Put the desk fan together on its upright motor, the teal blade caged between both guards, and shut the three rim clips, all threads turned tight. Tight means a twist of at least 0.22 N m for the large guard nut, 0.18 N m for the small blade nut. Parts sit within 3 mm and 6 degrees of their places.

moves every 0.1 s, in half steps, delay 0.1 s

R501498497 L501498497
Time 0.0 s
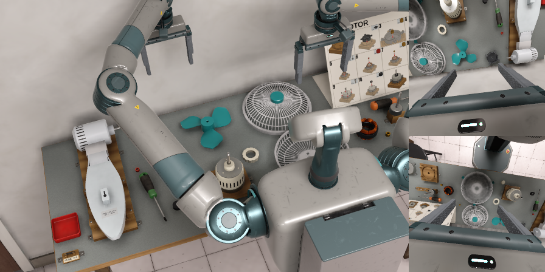C549 R567773537500600500404500473128e650722535 L454792577500600500404500472128e429737496

B498496504
B492486513
B484472526
B477460537
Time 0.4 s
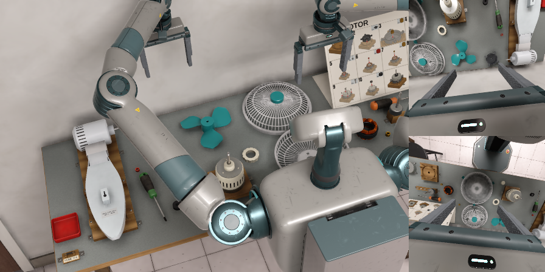C549 R567773537500600500404500471128e651722536 L453793573501600500405501470128e430737493

B474452544
B473449545
B474452543
B478461537
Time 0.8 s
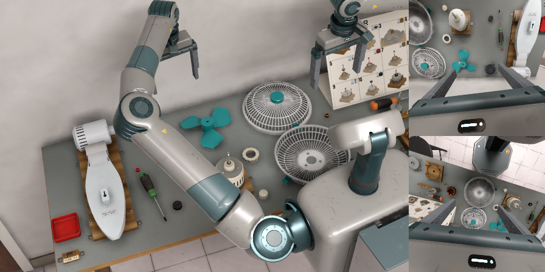C549 R578773532499600500409500459128e659721542 L460791554500600500409500458128e444737473

B485472527
B493486514
hold
hold
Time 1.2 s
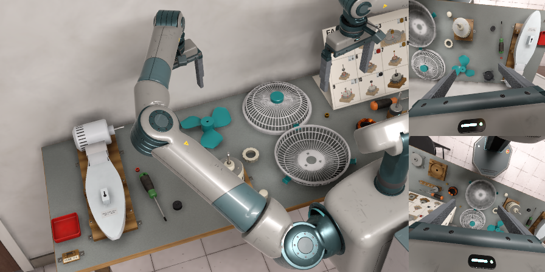C549 R582773531499600500412499453128e663722547 L463792545500600500412500452128e455737461

hold
hold
hold
hold
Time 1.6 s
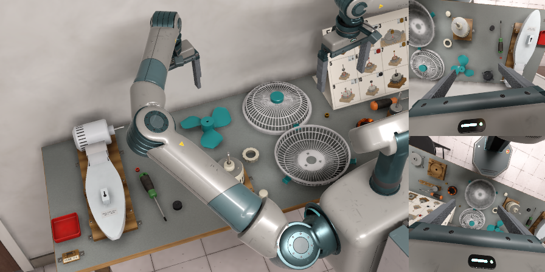C549 R580773531500600500412500453128e662722547 L461792545500600500412500452128e454737461

hold
hold
hold
hold
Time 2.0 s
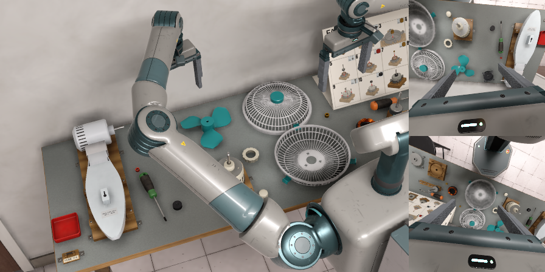C549 R581773531500600500412500453128e663722547 L462792545500600500412500452128e455737461

hold
R489516492500496500460
R474536484500492500460
R451566473500486500460
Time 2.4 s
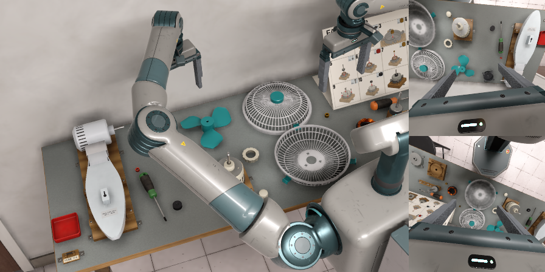C549 R580774530500600500412500452107e662722547 L462792545500600500412500452128e455737461

R434586466500482500463e426514526
R422600461500478500500e409518528
R419604458500478500500e400522528
R418606456501478502500e394530528
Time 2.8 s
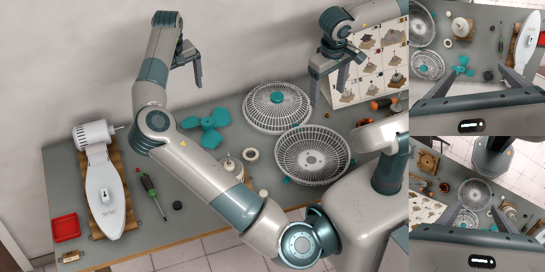C549 R569788526500600500418500443088e651723551 L462792545500600500412500452128e455737461

R420608457501478502500e390536526
R420608457499476503500e388540522
R420608457499476503500
R419606458499476503500
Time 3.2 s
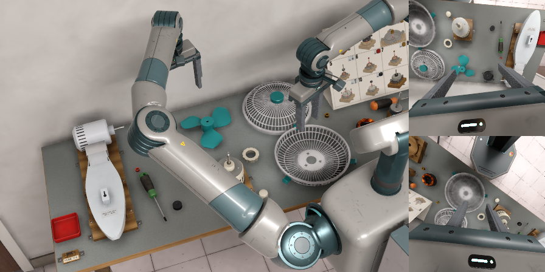C549 R555807519501600500426500433055e633728555 L462792545500600500412500452128e455737461

R419606458501478502500
R419606458501478502500e380558502
R419606458501478502500e385562497
R419608458499476503500e386566490
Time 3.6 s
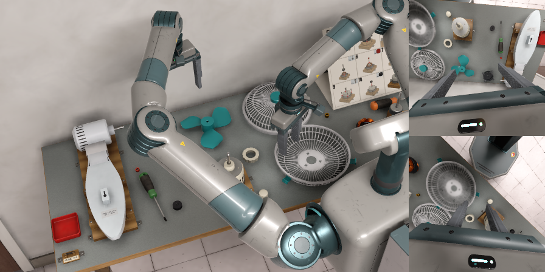C549 R541825512500600500435500424055e613737556 L462792545500600500412500452128e455737461

R421606459499476503500
R428608462501478502500
R434608466501482502500
R452610475501486502500
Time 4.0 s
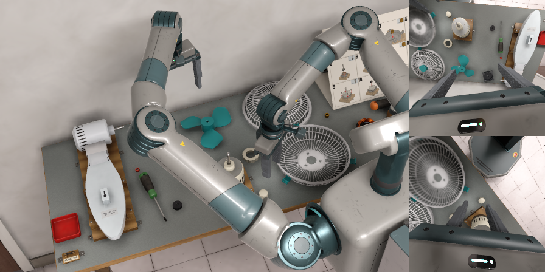C549 R528843506501600500446500416055e594747554 L462792545500600500412500452128e455737461

R471608483e445574494
R489592492
R498572496
R502542499
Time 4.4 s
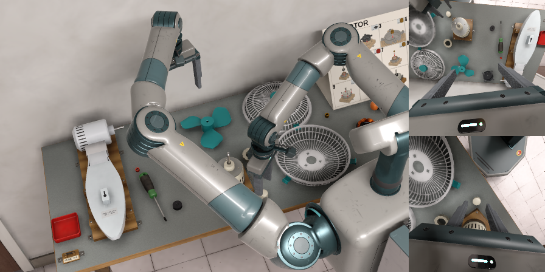C549 R523860503500600500450500413055e583759553 L462792545500600500412500452128e455737461

R502520499
hold
hold
hold
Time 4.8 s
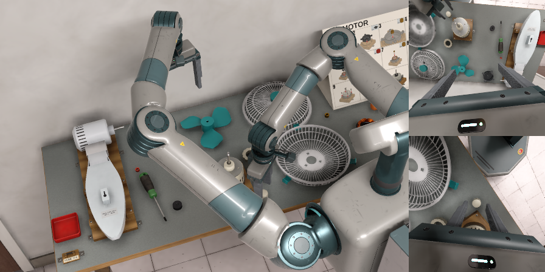C549 R523864503500600500450500413055e582763553 L462792545500600500412500452128e455737461

hold
hold
R504496498
hold
R504496500
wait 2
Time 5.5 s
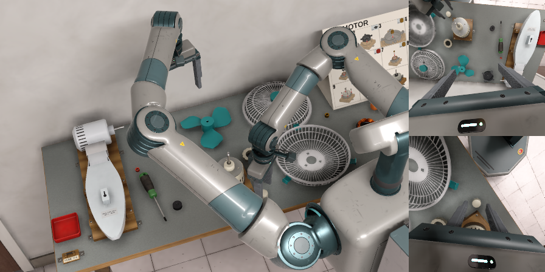C549 R523864503500600500450500413055e582763553 L462792545500600500412500452128e455737461

R504498498
hold
R504500498
R502510499
R502522499
R502532499
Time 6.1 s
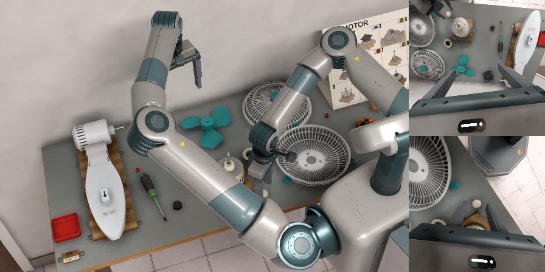C549 R523864503500600500450500413055e582763553 L462792545500600500412500452128e455737461

R502534499
R502528499
R504520498
hold
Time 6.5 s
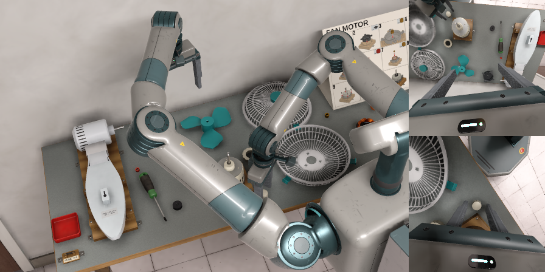C549 R523870503500600500450500413055e581767553 L462792545500600500412500452128e455737461

hold
hold
R502500499500500500460
R502498499500500500460
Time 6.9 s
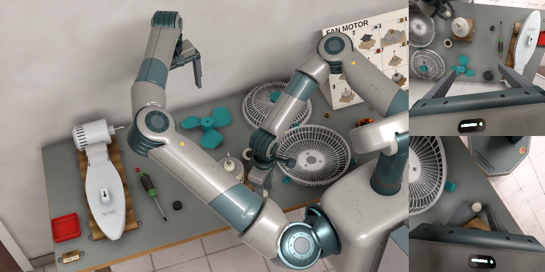C549 R523871503500600500450500413055e581768553 L462792545500600500412500452128e455737461

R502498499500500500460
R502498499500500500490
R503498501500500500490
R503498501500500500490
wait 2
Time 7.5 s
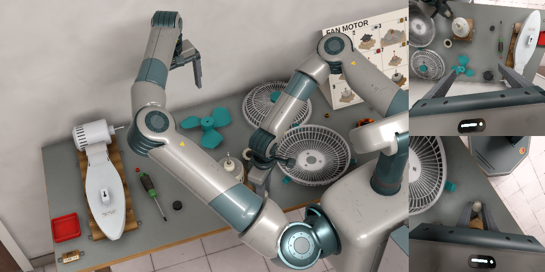C549 R523871503500600500450500413028e581768553 L462792545500600500412500452128e455737461

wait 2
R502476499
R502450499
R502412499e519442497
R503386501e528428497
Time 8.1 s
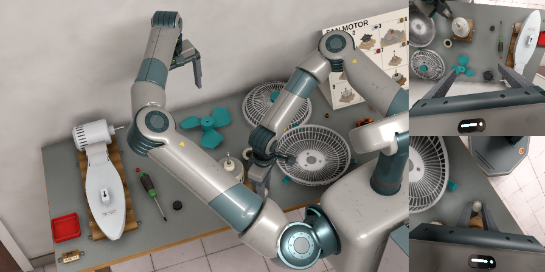C549 R523867503500600500450500413028e582766553 L462792545500600500412500452128e455737461

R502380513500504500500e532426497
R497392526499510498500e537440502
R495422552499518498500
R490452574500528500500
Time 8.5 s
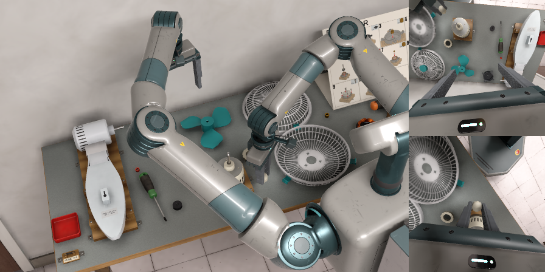C549 R523848506500600500447500415028e587754553 L462792545500600500412500452128e455737461

R486482601500536500500
R484504620500542500500
R483520631500546500500e530528525
R481526637501548502500
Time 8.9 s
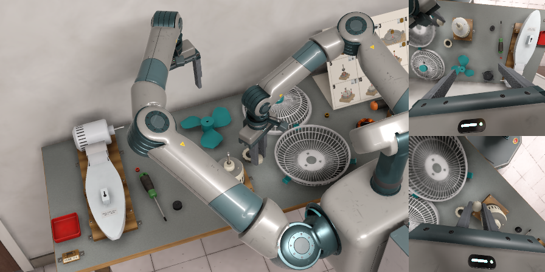C549 R520845522501600499431500428028e593753556 L462792545500600500412500452128e455737461

R480526640503550501500
R479528638503550501500
R482530634503548501500
R484532629503546501500
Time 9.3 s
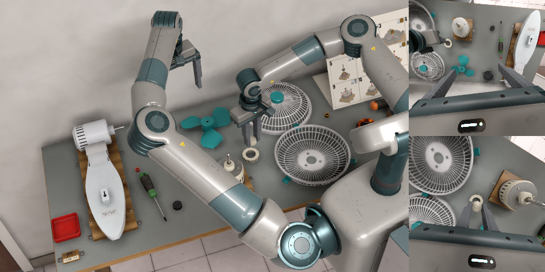C549 R516850545501600499414500450028e597759560 L462792545500600500412500452128e455737461

R487540609503538501500e489540505
R489550586503530501500
R493564553503518501500
R496572529503510501500
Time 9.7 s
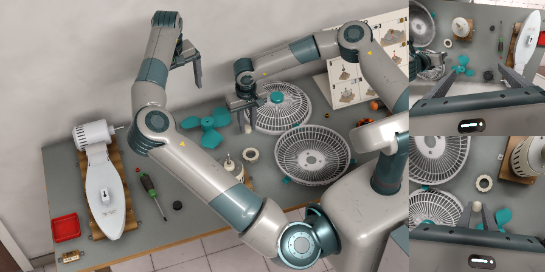C549 R514857563501600499405500469028e596765561 L462792545500600500412500452128e455737461

R500566509
R501552502
R502536499
R502522499
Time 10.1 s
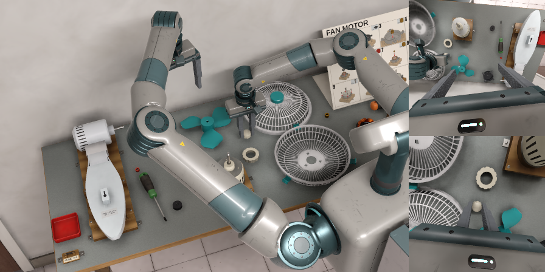C549 R513868565500600500404500472028e594772561 L462792545500600500412500452128e455737461

R504514498
R504510498
hold
R502502499500500500522
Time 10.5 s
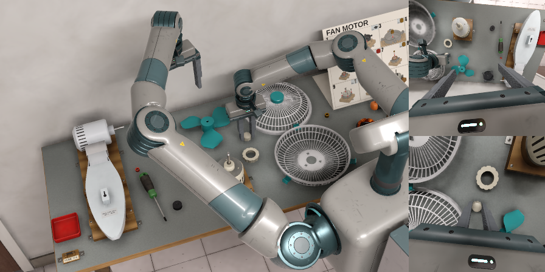C549 R514871565500600500404500472028e594775562 L462792545500600500412500452128e455737461

hold
hold
hold
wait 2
R502476499 L519516497500486500460
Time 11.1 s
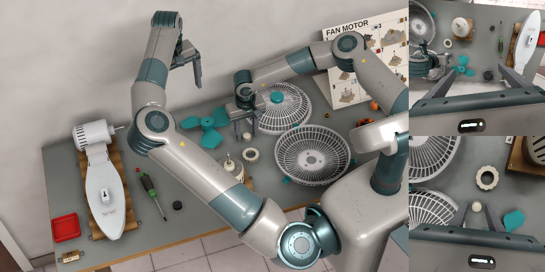C549 R513871565500600500404500472050e594775562 L462792545500600500412500452128e455737461

R504450498 L537536497500468500460
R513422496499500503500 L564564497500444500464
R532410493 L584584498500424500500
R566422485499500507500e580442521 L597598498500414500500e511508521
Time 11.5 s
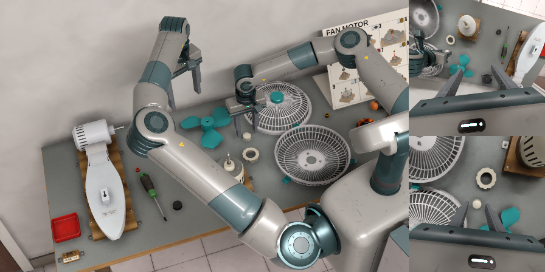C549 R514863565500600500404500472050e595771562 L468799545500600500424500436080e454738461

R598442480496500511490e613448529 L604604497500408500500e517504530
R622462475496502513500 L604604497500406500500
R633472472494502514500 L603604496500406500500
R637478470494502514500 L601606497500406500500
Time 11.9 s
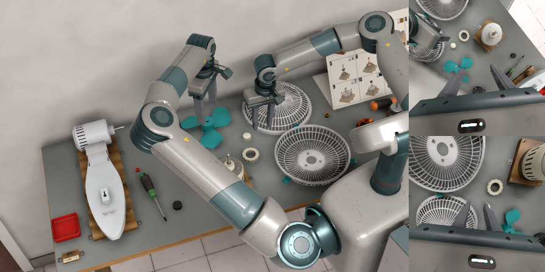C549 R529854562494600499404494472040e612762566 L484816545500600500466500406080e456738464

R637480470494500514500 L601606497502406499500e540508554
R637480470496500513500 L601606497502406499500e547508559
R639480469496500513500 L601604497502406499500e554508564
R638480467496500513500 L594606496502412499500e556516568
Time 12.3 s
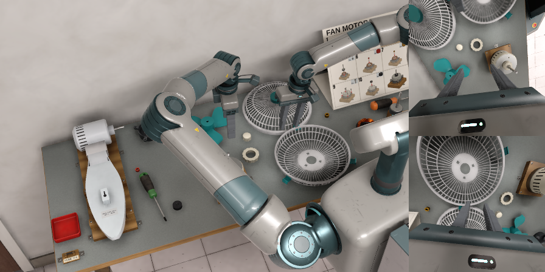C549 R552850558485599497405485473040e639759569 L501834545499600500519500402080e462739472

R636480468494500514500 L585606496502420499500e556524568
R636480468494500514500 L563610496500440500500e534550559
R634478469496500513500 L541610497500462500500e512572550
R634478469496500513500 L519596497502480499500
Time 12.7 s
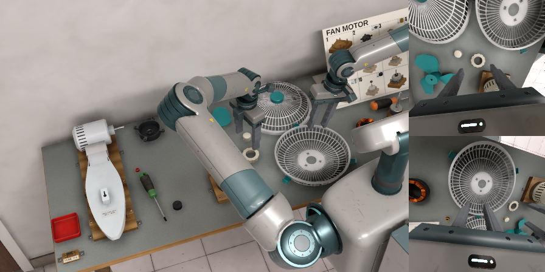C549 R575847553476597494407475474040e669761565 L514852545499600499558500418080e471742483

R630480469495500512500 L507576496502492499500
R616492469495502512500 L501544497
R598508472496500509500 L501520497
R557536476496500506500
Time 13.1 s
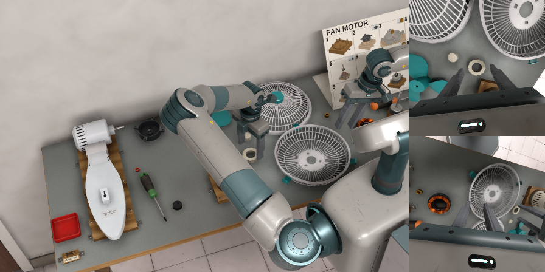C549 R595845548468595492409467475040e698768553 L516865545499600500562500422080e471751488

R520560481e520528490
R493570486498500501500 L496500497
R484562490
R487538493
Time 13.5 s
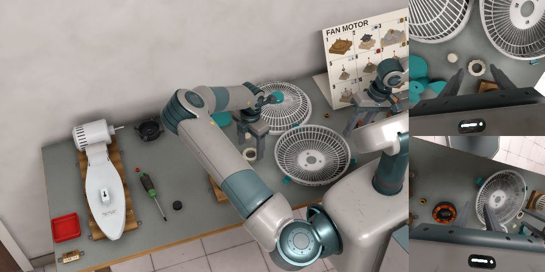C549 R599854545466594490410465475040e706774548 L516865545500600500562500422080e471752488

hold
R498504496
hold
hold
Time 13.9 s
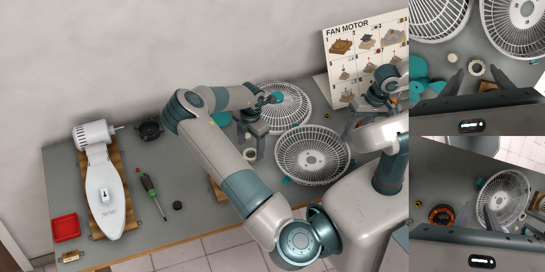C549 R599858545466594490410465475040e704776550 L516865545499600500562500422080e471752488

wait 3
R497498495 L500496496
R496498496
hold
L498498496
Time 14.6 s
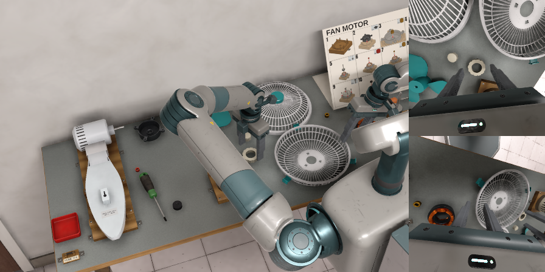C549 R598858545466594490410465475040e703776550 L516865544499600500562500422080e471752488

hold
hold
R496514496502502499500 L498510496
R490530494 L496522497501500497500
R485542492 L496532497
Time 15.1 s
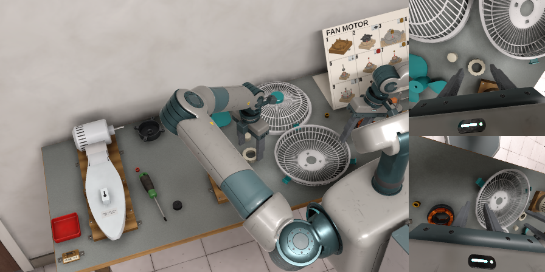C549 R598859545466594491409465476040e703776551 L516866544499600500562500422080e471752488

R481546494500502500500 L497532499e490538507
R484538495 L499526498e490538507
R488526495 L501518497e488534504
R493512495 Le489526501
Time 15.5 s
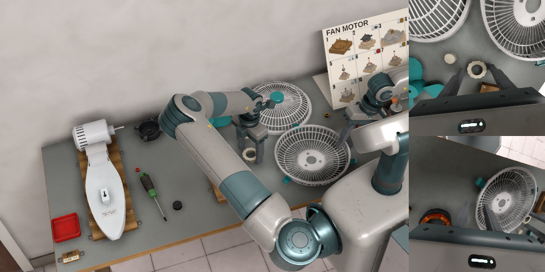C549 R595866544467594491409465476040e699778554 L515871544501600500562500422080e469757489

R498504496
L499500498
hold
hold
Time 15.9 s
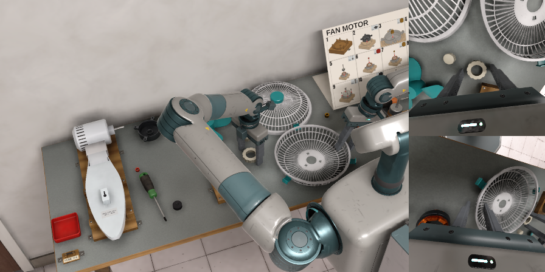C549 R595868544466594491409465477040e698779555 L515872544501600500562500422080e468760488

R499498498500500500460 L499498498500500500460
L501498497500500500460
L501498497500500500460
L501498497500500500490
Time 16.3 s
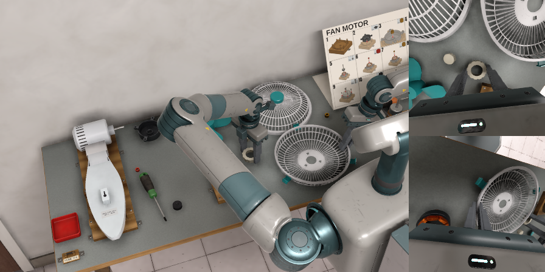C549 R595868544466594491409465477007e698779555 L515872544501600500562500422057e468760489

L498498496500500500490
L498498496500500500490
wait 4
R505478497 L499474498
R515454499 L497448499500496500500
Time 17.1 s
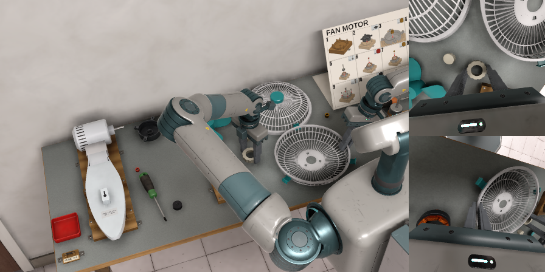C549 R595868544467594491409466477007e698779555 L515872544501600500562499422057e468760489

R527418505e544472467 L489428505500480500500
R537392506501500502500e554466455 L481424512500458500500
R540376509e552466452 L470432521500436500500
R535372507e546470457 L460442527500422500500
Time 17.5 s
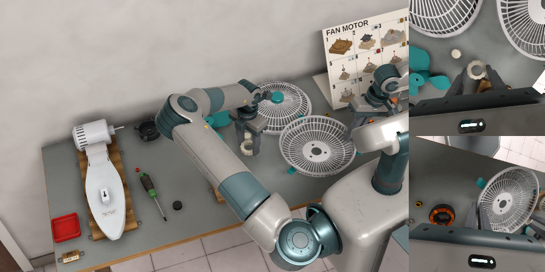C549 R599855545467594492409466476007e704775550 L513861546501600500573499431057e468754486

R517380503e521468474 L455448531500414500500
R494392496 L453452532501410502500
R460408487 L453452532501408502500
R431420478500498500500 L455454531501408502500
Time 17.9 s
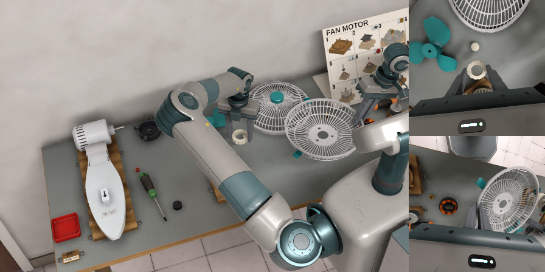C549 R602836546467594492409466476007e709770545 L506853551501600500596499474057e468749484

R405434471e403428553 L455452531501410502500e501494497
R387442467e385422555 L455452531501410502500e504494498
R377448463e371422551 L455452531500410500500e504496500
R372450463499498503500e364428545 L454454529500410500500e503502501
